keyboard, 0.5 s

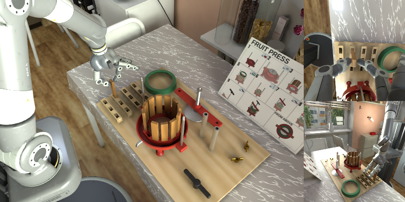R -219 756 774, 7 100 5, 79 -8 61, 16, tips 0 -21 176, 30 124 157, 0 19 178, -30 125 157. Camera 899, -4 76 65, 100 5 0

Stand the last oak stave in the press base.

> r13 x16 thumb 0 7 -2 index 0 -2 1 middle 0 -11 -4 ring 0 -1 1
